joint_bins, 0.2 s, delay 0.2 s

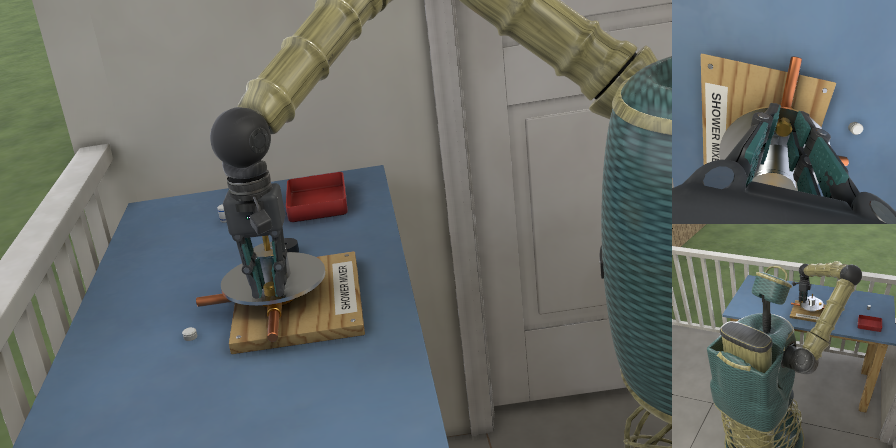R joints 133 8 53 97 134 64 141, 691 113 84, 0 0 -100, 98 21 0, 22. Torso joints 439. Base. Camera 163 1272 702, 30 -87 -39, -95 -27 -15

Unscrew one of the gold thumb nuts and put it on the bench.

126 129 131 128 125 130 115 0 128 128 128 128
